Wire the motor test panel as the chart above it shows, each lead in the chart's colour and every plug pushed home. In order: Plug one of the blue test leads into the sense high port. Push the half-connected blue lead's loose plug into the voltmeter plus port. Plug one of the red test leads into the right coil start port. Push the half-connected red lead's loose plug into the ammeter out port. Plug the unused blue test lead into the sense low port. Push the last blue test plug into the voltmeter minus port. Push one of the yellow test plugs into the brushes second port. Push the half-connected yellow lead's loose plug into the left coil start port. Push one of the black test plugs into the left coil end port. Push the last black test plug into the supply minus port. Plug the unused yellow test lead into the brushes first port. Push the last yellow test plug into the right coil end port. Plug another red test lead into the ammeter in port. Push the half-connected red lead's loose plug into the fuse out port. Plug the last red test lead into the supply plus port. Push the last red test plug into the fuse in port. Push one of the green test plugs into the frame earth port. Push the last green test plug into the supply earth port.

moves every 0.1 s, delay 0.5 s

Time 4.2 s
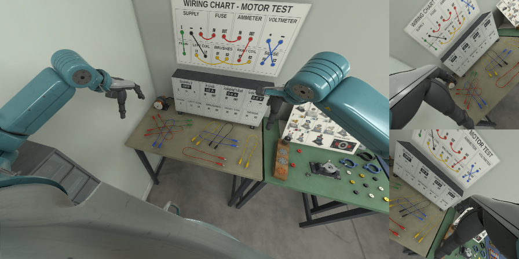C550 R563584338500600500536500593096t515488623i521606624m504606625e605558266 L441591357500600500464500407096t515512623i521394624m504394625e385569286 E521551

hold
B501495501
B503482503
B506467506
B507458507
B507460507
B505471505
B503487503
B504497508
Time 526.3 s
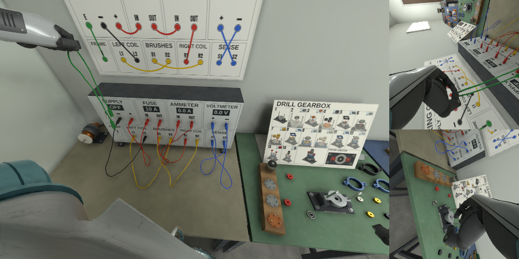C545 R623613260537592514465500594011t518528606i517566608m506543574e586601177 L422528350492554584401500490000t517459608i519449609m507455562e377556277 E529546

hold
hold
hold
hold
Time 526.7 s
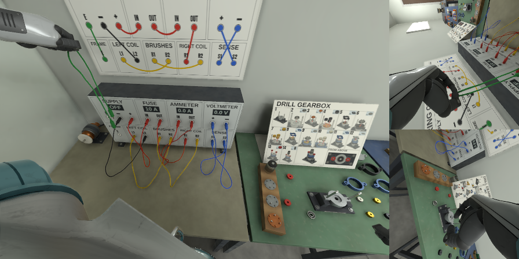C545 R623613260537592514465500594011t518528606i517566608m506543574e586601177 L422528350492554584401500490000t517459608i519449609m507455562e377556277 E529546

L497502499499501500500
L493505498498501500500
L487510496497501500500
L482514494496501500500e499508487
L478516493495501499500
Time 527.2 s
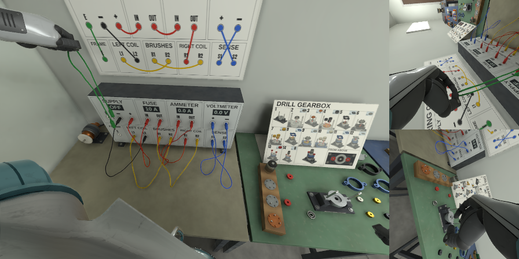C545 R623613260537592514465500594011t518528606i517566608m506543574e586601177 L422528350492554584401500490000t517459608i519449609m507455562e377556277 E529546

L478517493495501499500
L478517493495501500500
L478517492494501500500
L477517492494501500500
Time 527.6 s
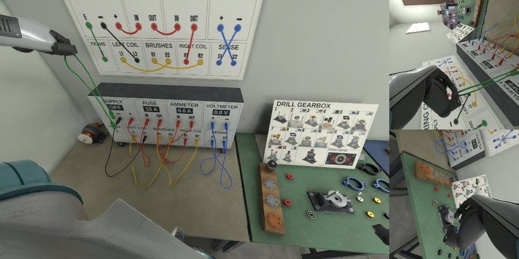C545 R623613260537592514465500594011t518528606i517566608m506543574e586601177 L417532349493558581400500491000t517459608i519449609m507455562e377559274 E529546

L477517493494502500500
L478518493495502500500
L478518493495501500500
L478517492494501500500
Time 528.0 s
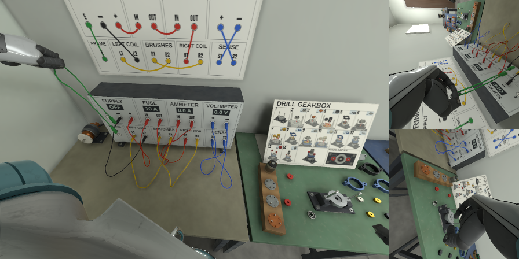C545 R623613260537592514465500594011t518528606i517566608m506543574e586601177 L407539345495564577400501493000t517459608i519449609m507455562e378563269 E529546

L478516492494501500500
L478517493495501501500e499499491
L477517493495501501500
L478517492494501500500
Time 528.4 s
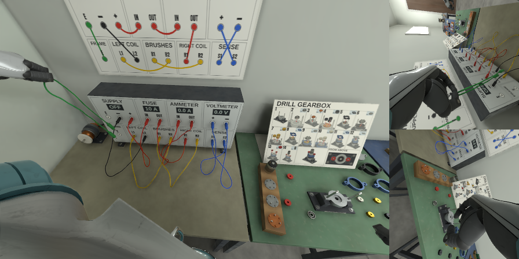C545 R623613260537592514465500594011t518528606i517566608m506543574e586601177 L398547342497569572400501496000t517459608i519449609m507455562e378565265 E529546

L478517493494501500500
L478518493495502500500
L478518492495502500500
L482520492495501501500
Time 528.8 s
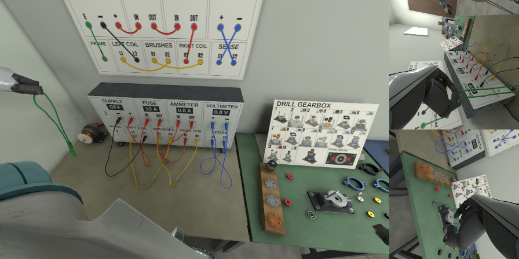C545 R623613260537592514465500594011t518528606i517566608m506543574e586601177 L388554338498575566400500498000t517459608i519449609m507455562e378566262 E529546

L487524493496500501500
L497531493497500500500
L506536492498500500500
L514535491e510519480
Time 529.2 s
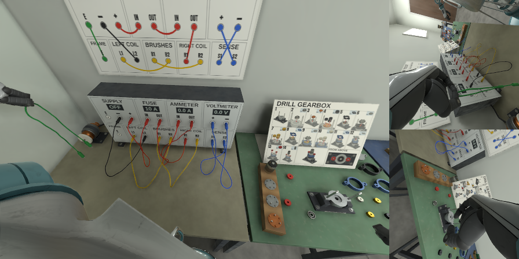C545 R623613260537592514465500594011t518528606i517566608m506543574e586601177 L379562335501580560400501500000t517459608i519449609m507455562e378565261 E529546

L520532488498500500500
L526528485497500500500
L530524484497500500500
L534523482497500500500
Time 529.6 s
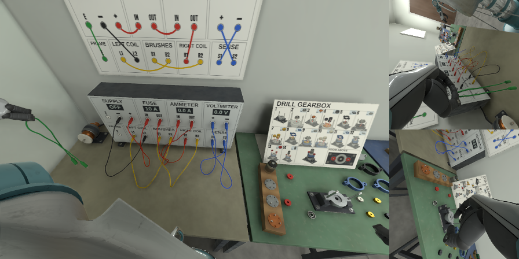C545 R623613260537592514465500594011t518528606i517566608m506543574e586601177 L377575331500583556400500501000t517459608i519449609m507455562e380570256 E529546

L536524480497501500500t503483488i503516488
L537526479497501500500t503484489i503515489
L538528479497500499500t503481487i504517487
L539529479497500499500t504479484i504519484
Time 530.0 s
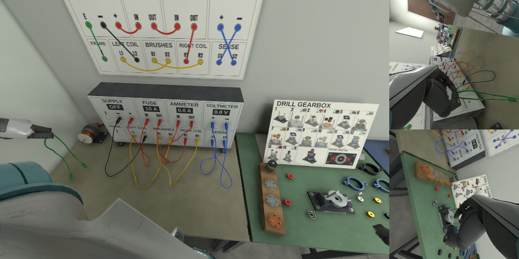C545 R623613260537592514465500594011t518528606i517566608m506543574e586601177 L387587326500584554400500500000t517459608i519449609m507455562e386578247 E529546

L538530479497500499500t504477482i505521482
L537535480497500500500t505475479i506523479
L535540481496501500500t506473477i507524477
L533544482496501500500
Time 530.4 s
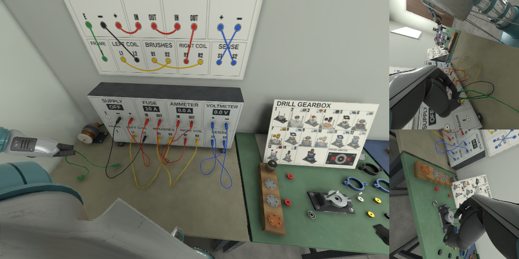C545 R623613260537592514465500594011t518528606i517566608m506543574e586601177 L403598317500587550400499501000t517459608i519449609m507455562e395586236 E529546

L531547483495500499500
L531548483495500499500e523499479
L530547483495500500500e507488479
L527544484496500500500e498485483
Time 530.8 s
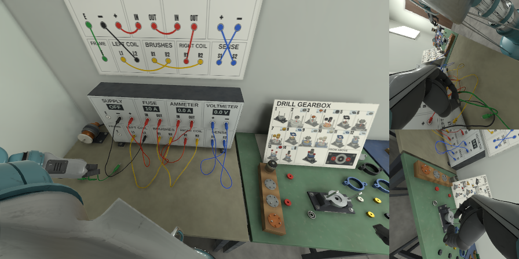C545 R623613260537592514465500594011t518528606i517566608m506543574e586601177 L419613308500589546400499501000t517459608i519449609m507455562e408592225 E529546

L523539486497500500500e498490489
L518534489e496493494
L514529492e492493498
L510520495e491494501
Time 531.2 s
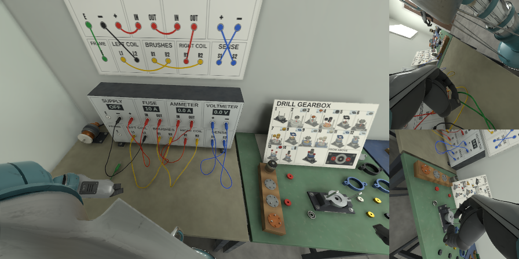C545 R623613260537592514465500594011t518528606i517566608m506543574e586601177 L433634301500592540400500501000t517459608i519449609m507455562e418592216 E529546

L506513496e494496501
L503506498t505474479i506523479
Lt504478482i505521482m500500499
L500500500t503481486i504518486m500499498
